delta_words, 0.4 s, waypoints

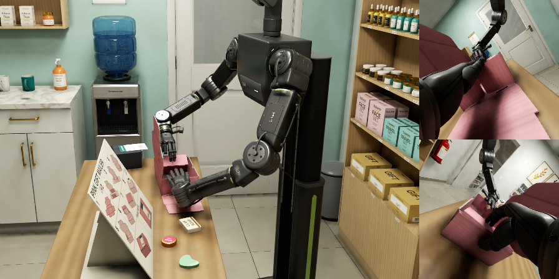R -147 702 1809, 9 90 -42, 20 -43 -88, 39, tips 13 13 104, 20 65 105, 5 65 105, -8 34 55, -18 33 50. L -90 756 1618, 0 78 62, 25 60 -76, 22, tips 38 -90 62, 23 -121 81, 4 -129 86, -15 -122 82, -33 -103 72. Base. Camera 768, 0 32 95, 100 -1 0

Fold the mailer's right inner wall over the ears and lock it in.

R down 9 near 4 tipaway 13 tipleft 3 close 16t501509499i500496500m500496499r500500498l500500498 L right 3 down 12 away 1 tipright 1 open 4t504503504m500500500l497507506 B500500500
